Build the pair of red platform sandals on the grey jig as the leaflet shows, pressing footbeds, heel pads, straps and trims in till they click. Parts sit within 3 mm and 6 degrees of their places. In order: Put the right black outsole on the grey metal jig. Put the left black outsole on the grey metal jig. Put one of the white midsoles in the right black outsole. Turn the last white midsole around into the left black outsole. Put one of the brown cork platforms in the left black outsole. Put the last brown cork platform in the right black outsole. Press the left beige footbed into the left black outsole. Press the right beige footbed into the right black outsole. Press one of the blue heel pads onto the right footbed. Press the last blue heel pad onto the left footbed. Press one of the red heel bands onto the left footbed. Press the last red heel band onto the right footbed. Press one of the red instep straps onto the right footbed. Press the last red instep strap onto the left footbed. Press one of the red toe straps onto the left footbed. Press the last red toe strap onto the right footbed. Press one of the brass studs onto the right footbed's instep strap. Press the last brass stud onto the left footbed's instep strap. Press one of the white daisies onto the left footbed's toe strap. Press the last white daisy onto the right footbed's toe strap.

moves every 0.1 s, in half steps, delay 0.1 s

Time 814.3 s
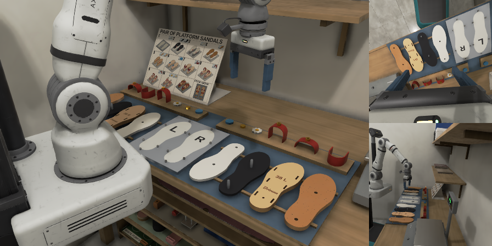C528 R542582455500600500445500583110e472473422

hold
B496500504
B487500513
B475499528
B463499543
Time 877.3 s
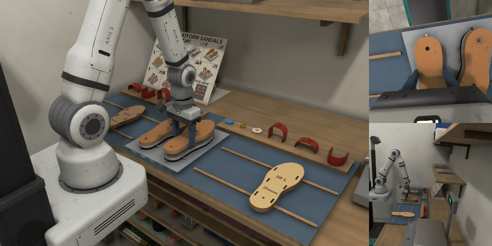C528 R497644483500600500429500570059e469500457

R500510500
R500510500
R500510500
R500510500
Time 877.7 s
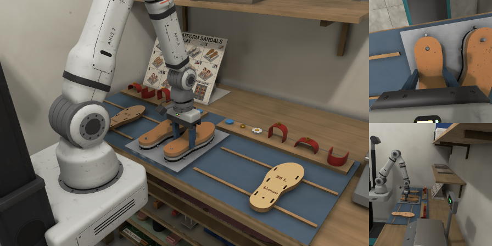C528 R497646483500600500429500570059e471501458

R500508500
hold
hold
R500500500500500500514
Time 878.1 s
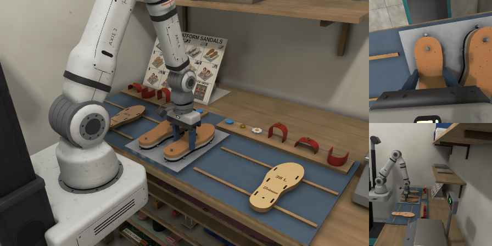C528 R497647483500600500429500570059e472502460

R500500500500500500510
hold
hold
R500494500
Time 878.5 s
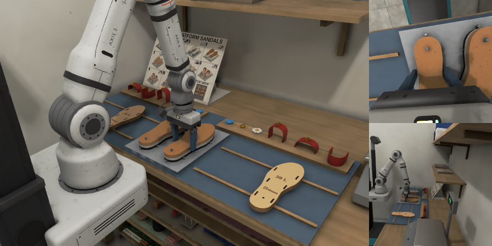C528 R497647483500600500428500570069e472502460

R500484500
R505472495
R514464486
R531466470500498500500
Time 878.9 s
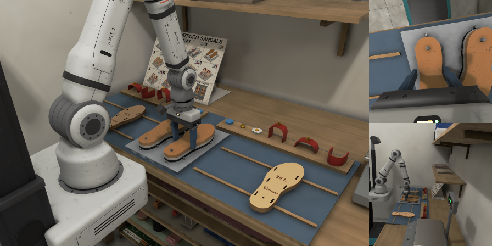C528 R497644483500600500428500570069e470500457

R550480453
R564494439500496500500
R573502432500496500500
R576504428500496500500
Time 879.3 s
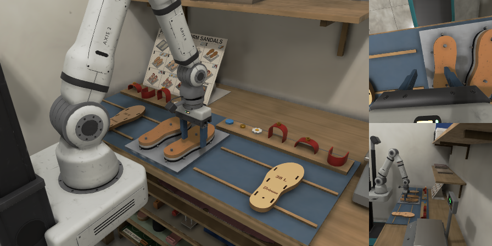C528 R507640474500600500427500569069e472498449

R578504429498496500500
R578504429498496498500
R578504427498496498500
R578504427500496500500
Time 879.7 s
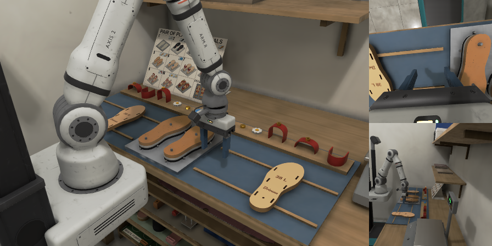C528 R522640459500600500425500567069e480500442

R578506427500496500500
R578506429498496498500
R576504428498496498500
R576504428498496500500
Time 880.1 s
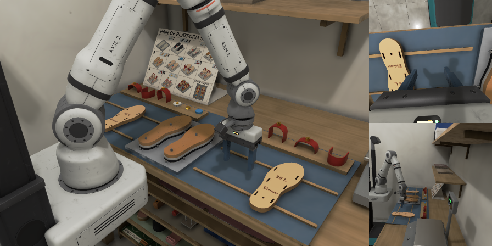C528 R538641443500600501424500564069e489504434

R573506432498496500500
R561504443
R542502460500498498500
R524500477
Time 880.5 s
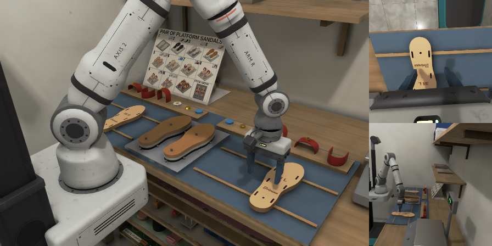C528 R553642429500600500422500562069e497509427

R509500491
R502500498
hold
hold
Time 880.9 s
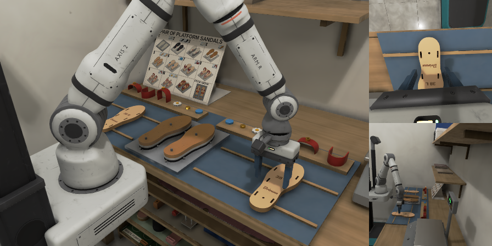C528 R556642426501600500421500562069e499510425

R500504500
R500510500
R500518498
R500524500
R500528500
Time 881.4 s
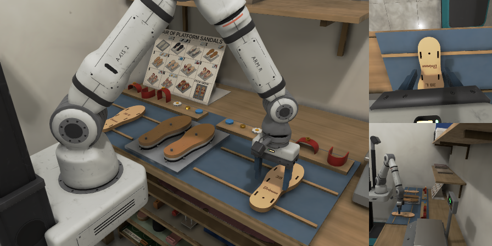C528 R556644426501600500421500562069e500511425

R500528500
R500524500
R500520500
R500514500
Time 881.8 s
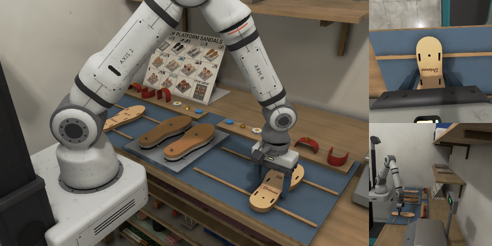C528 R556650426501600500422500562069e504514426

R500508500
hold
hold
R500500500500500500460
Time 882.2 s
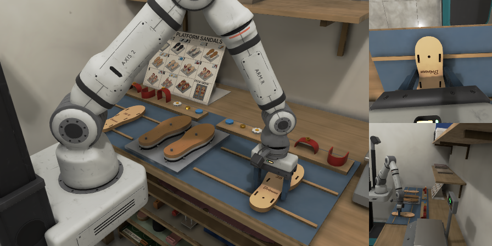C528 R556652426501600500422500562069e505516426

R500500500500500500460
R500500500500500500460
R500500500500500500460
R500500500500498500490
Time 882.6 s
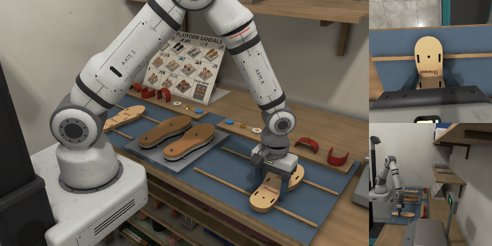C528 R556652426501600500422501562060e505516426

R500500500500500500490
R500500500500500500490
hold
hold
hold
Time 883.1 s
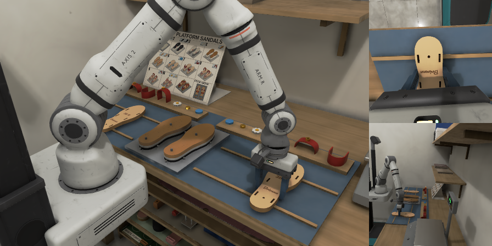C528 R556652426501600500421501562060e505516426

hold
R498494500
R493486505
R481478519
R462474535
R444476552
